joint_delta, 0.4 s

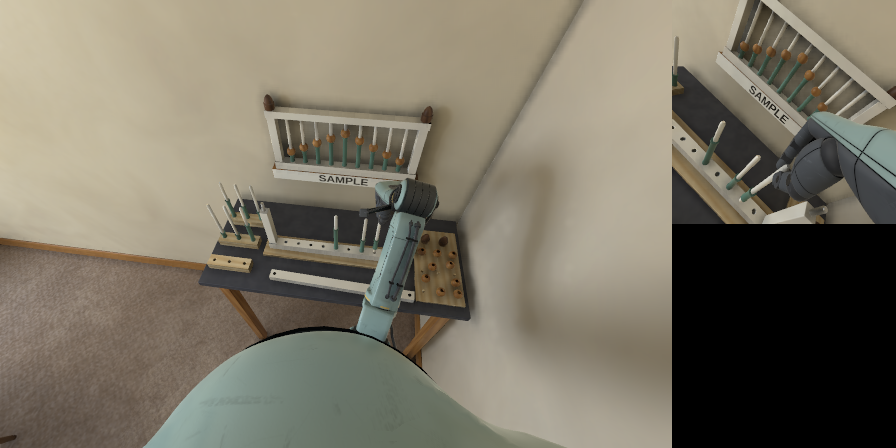R joints 32 19 116 16 -98 -17, 590 -225 1054, 6 0 -100, 99 -12 6, 0, tips 19 43 148, 22 66 150, 8 54 76, -13 52 68. Torso joints 715. Base. Head -9 53. Camera 104 -12 1687, 60 -10 -79, -16 -99 0

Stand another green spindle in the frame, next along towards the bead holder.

R502501479499522492500t501510497i502490497m500499501r500499500 B500500500 E500500
